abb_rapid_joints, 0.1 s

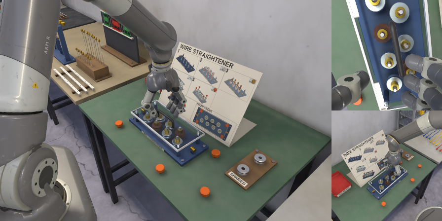R joints -49 31 -23 106 1 54 10, 509 271 145, 0 -1 -100, 100 -9 0, 48, tips 0 -37 176, 30 34 178, 0 35 178, -30 34 178. Torso joints 768. Base. Camera 161 -420 725, 37 71 -60, 88 -48 -4
MoveAbsJ [-49.4,30.8,-22.5,106.2,0.9,54.2,10.1], vmax, fine, tool0;
g_MoveTo 48.3;
Set_thumb [0.0,-36.7,175.6];
Set_index [30.3,34.0,177.7];
Set_middle [0.0,34.8,177.8];
Set_ring [-30.3,34.2,177.7];
Set_torso [767.5];
Set_base [0.0,0.0,0.0];

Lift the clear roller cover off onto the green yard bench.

MoveAbsJ [-46.6,34.8,-18.1,101.4,-0.1,53.6,0.4], vmax, fine, tool0;
g_MoveTo 48.5;
Set_thumb [0.0,-36.9,175.6];
Set_index [30.3,34.4,177.8];
Set_middle [0.0,34.9,177.8];
Set_ring [-30.3,33.9,177.2];
Set_base [0.0,0.1,0.0];
